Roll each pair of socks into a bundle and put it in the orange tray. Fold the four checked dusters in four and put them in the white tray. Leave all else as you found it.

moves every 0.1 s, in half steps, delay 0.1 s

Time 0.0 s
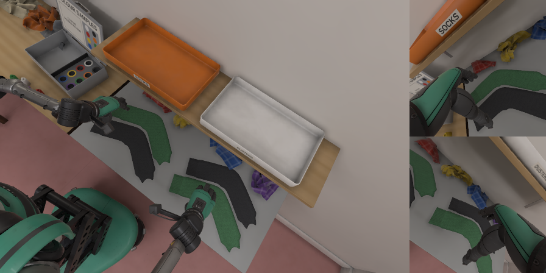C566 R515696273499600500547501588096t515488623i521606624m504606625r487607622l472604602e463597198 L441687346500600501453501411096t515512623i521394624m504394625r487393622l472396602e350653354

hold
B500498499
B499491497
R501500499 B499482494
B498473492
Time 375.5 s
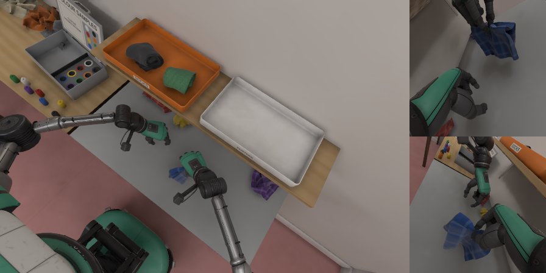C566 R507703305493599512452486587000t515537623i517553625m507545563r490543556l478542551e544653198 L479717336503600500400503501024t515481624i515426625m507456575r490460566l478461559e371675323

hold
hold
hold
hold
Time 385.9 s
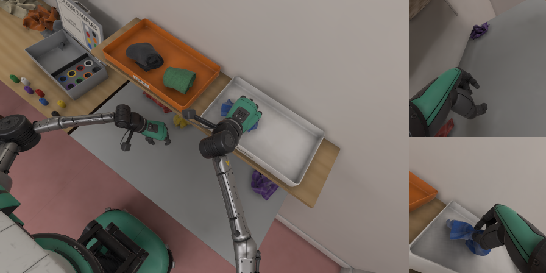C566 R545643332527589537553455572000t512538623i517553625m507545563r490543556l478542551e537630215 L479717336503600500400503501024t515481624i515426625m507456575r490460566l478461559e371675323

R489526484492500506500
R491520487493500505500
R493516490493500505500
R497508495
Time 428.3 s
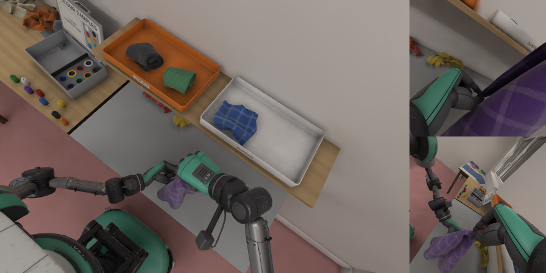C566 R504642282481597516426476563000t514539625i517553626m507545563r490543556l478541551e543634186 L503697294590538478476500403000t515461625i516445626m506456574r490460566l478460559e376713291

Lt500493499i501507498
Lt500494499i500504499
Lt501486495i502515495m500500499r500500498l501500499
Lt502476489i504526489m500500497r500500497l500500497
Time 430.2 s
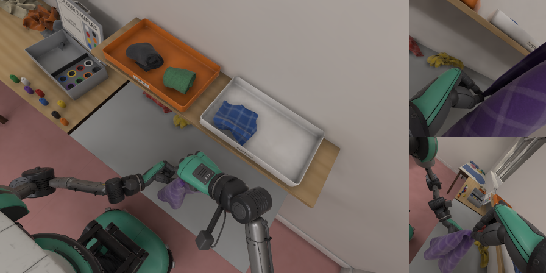C566 R504642282481597516426476563000t514539625i517553626m507545563r490543556l478541551e543634186 L503697294590538478476500403000t516460625i517448626m507455563r490458556l478458551e376713291

hold
hold
hold
R503502498500502500500 L492496506502504503500e491486521
R508506497499506498500 L483492514507508507500
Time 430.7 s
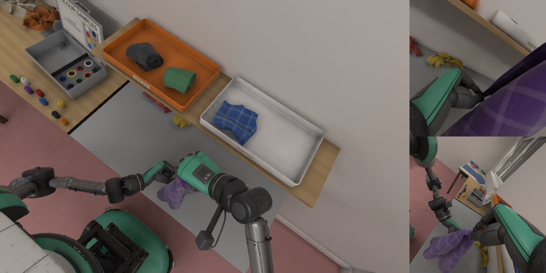C566 R504642282481597516426476563000t514539625i517553626m507545563r490543556l478541551e543634186 L503697294590538477475500403000t516460625i517448626m507455563r490457556l478458551e376713291

R510510498499510498500 L473488521511512512500
R512512496497510500500 L467486526513516515500
R514514495497510500500 L464484525513516515500
R514514495499512498500 L467484526513516515500
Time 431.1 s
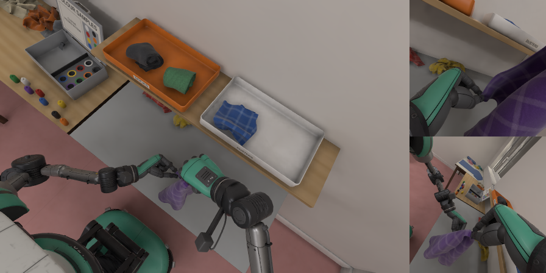C566 R506644282483597516430477567000t514539625i517553626m507545563r490543556l478541551e543635184 L498695298584547473467505406000t516460625i517448626m507455562r490457556l478458551e370706300

R514516495499512498500 L468482525513518515500
R512516496499512498500 L467480523515518514500
R510518498498512497500 L469478522515516514500
R509520499496512498500 L471478521513516515500e474442533
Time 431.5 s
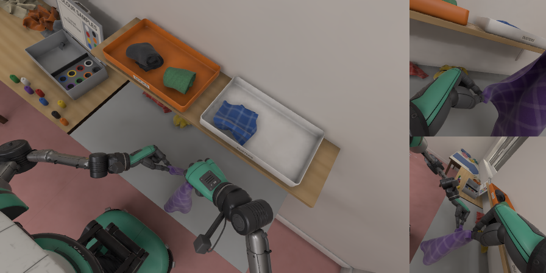C566 R509648281486598516436479574000t514539625i517553626m507545563r490543556l478541551e543636180 L489691304574560469454511412000t516460625i517448626m507455562r490457556l478458551e363695309

R510522500499510498500 L471478521513516515500
R510522500499510498500 L472478520513516515500
R507522500497512500500 L474476518513518515500
R507524503499512498500e496498488 L474474518513518515500
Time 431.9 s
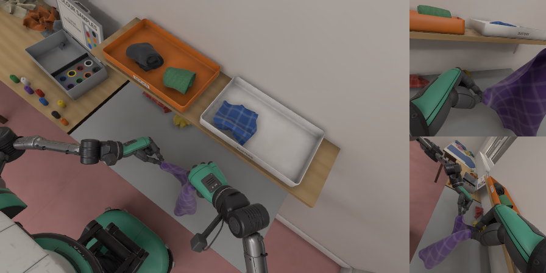C566 R511653281488598515443481580000t514539625i517553626m507545563r490543556l478541551e542638178 L483687309563571467443514419000t516460625i517448626m507455562r490457556l478458551e357683315

R505526504499512498500 L475472517513516515500
R503526505498512497500 L476472514513516515500
R503528505498512497500 L476474514513516515500
R505526507499512498500 L479472515513516515500
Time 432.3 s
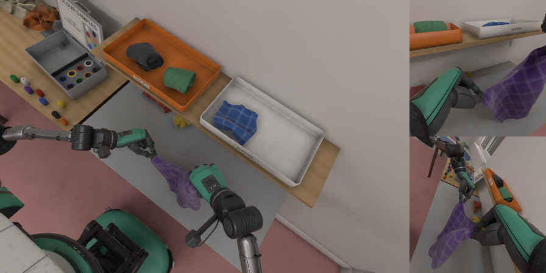C566 R513658282490598515449483584000t514539625i517553626m507545563r490543556l478541551e542638176 L477682312552579468433514427000t516460625i517448626m507455562r490457556l478458551e355674318

R503528508497512500500 L480470514514516517500
R499530508499510498500 L481470511516516516500
R499530508499510498500 L482470510513516515500
R499530508499512498500 L482470510512516514500
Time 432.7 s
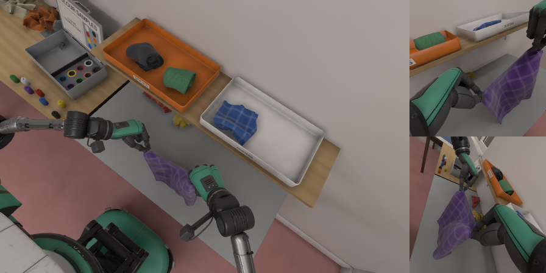C566 R513665284493599514457484589000t515539625i517553626m507545563r490543556l478541551e542639176 L472676316537589472422513439000t516460625i517448626m507455562r490457556l478458551e355669320

R499526508499510498500 L486474508511514512500
R499518506499506498500 L490480507510512510500
R500510503499504498500 L495488503
R500502500500502500500
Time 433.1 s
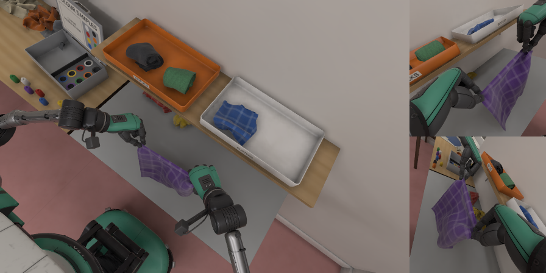C566 R513670285495599513462486592000t515539625i517553626m507545563r490543556l478541551e543640176 L469671317527593476416511447000t516460625i517448626m507455562r490457556l478458551e358666322

hold
hold
R500500500
hold
